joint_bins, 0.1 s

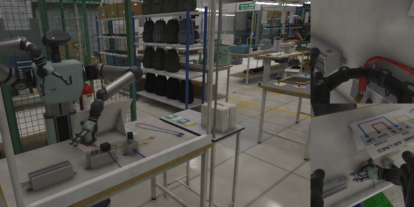R joints 138 47 -83 140 -60 48 118, 288 -63 419, 0 34 -94, 0 94 34, 126, tips 0 -75 145, 23 74 147, 0 74 147, -23 74 147. L joints 94 39 -111 119 -43 -11 91, 484 32 99, 19 -45 -87, -25 84 -49, 0, tips 0 12 129, 23 -77 146, 0 -5 132, -23 -77 146. Torso joints 738. Base. Camera 1862 -260 754, -84 47 -29, 49 87 -2

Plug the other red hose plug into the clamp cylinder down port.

127 128 128 129 128 127 128 255 128 128 128 128 128 128 128 128 128 128 128 128 123 114 129 118 133 127 126 0 128 128 128 128 128 128 128 128 128 128 128 128 130 128 128 128
